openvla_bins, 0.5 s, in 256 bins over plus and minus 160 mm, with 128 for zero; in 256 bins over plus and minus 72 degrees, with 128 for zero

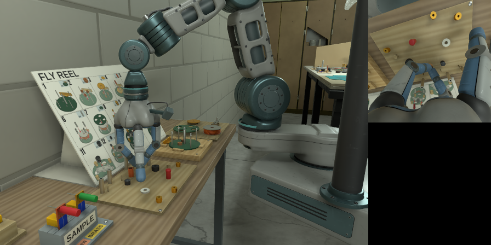R -115 96 698, 0 97 25, -98 5 -18, 0, tips 0 -7 157, 114 0 147, 0 9 157, -114 0 146. Base. Camera 317, -1 -97 -25

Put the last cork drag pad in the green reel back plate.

161 85 176 128 96 119 0 128 128 128 122 128 131 128 128 128 135 128 133 128 128 128
